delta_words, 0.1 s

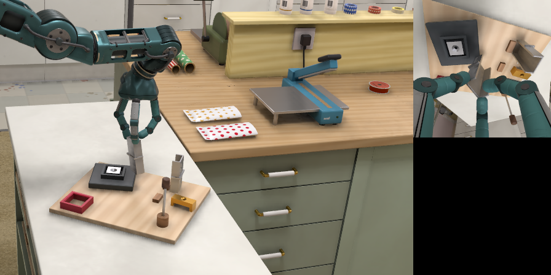R -107 724 1515, 3 97 -22, 83 -15 -54, 29, tips 0 -29 152, 9 5 145, -25 15 152. Base. Camera 877, 4 43 90, 100 -9 0

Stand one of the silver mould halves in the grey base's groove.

R left 28 up 1 away 11 tipaway 3 cw 14 tipleft 4 close 15t500515495i500500500m517490492
